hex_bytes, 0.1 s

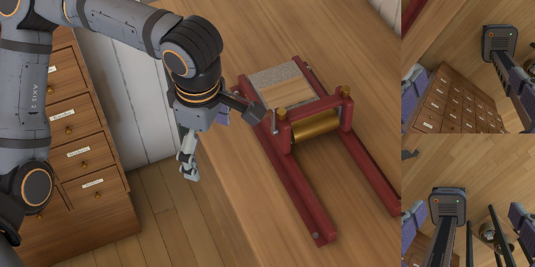R -65 1056 -80, 0 100 0, -42 0 -91, 106. L -71 774 579, 0 100 0, -42 0 -91, 106. Camera 2197, -8 78 62, 99 11 0

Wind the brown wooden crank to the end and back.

8008008008008008000008197988518467EE811000
